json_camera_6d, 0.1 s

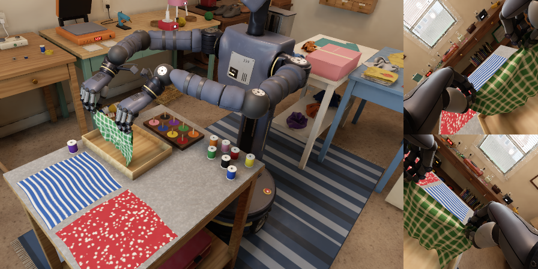R -392 -92 1058, -22 89 39, -46 26 -85, 0, tips 16 44 122, 21 58 125, 4 55 124, -13 53 122, -27 54 109. L -257 -23 974, -24 88 40, 75 -9 65, 0, tips 16 -46 121, 21 -58 125, 4 -56 124, -13 -53 122, -28 -55 109. Base. Camera 1525, 7 -80 -59
{"right": {"position": [-0.392, -0.092, 1.058], "rotation": [0.858, 0.371, -0.356, -0.464, 0.260, -0.847], "gripper": 0.000, "thumb": [0.016, 0.044, 0.122], "index": [0.021, 0.058, 0.125], "middle": [0.004, 0.055, 0.124], "ring": [-0.013, 0.053, 0.122], "little": [-0.027, 0.054, 0.109]}, "left": {"position": [-0.257, -0.023, 0.974], "rotation": [-0.614, -0.458, 0.642, 0.751, -0.090, 0.654], "gripper": 0.000, "thumb": [0.016, -0.046, 0.121], "index": [0.021, -0.058, 0.125], "middle": [0.004, -0.056, 0.124], "ring": [-0.013, -0.053, 0.122], "little": [-0.028, -0.055, 0.109]}, "base": [0.000, 0.000, 0.000]}

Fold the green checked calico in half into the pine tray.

{"right": {"position": [-0.405, -0.097, 1.040], "rotation": [0.858, 0.370, -0.357, -0.468, 0.272, -0.841], "gripper": 0.000, "thumb": [0.018, 0.058, 0.116], "index": [0.020, 0.047, 0.121], "middle": [0.004, 0.051, 0.122], "ring": [-0.013, 0.053, 0.122], "little": [-0.027, 0.054, 0.109]}, "left": {"position": [-0.270, -0.028, 0.956], "rotation": [-0.613, -0.463, 0.640, 0.754, -0.101, 0.649], "gripper": 0.000, "thumb": [0.017, -0.059, 0.115], "index": [0.020, -0.047, 0.121], "middle": [0.004, -0.053, 0.123], "ring": [-0.013, -0.054, 0.122], "little": [-0.028, -0.056, 0.109]}, "base": [0.000, 0.000, 0.000]}
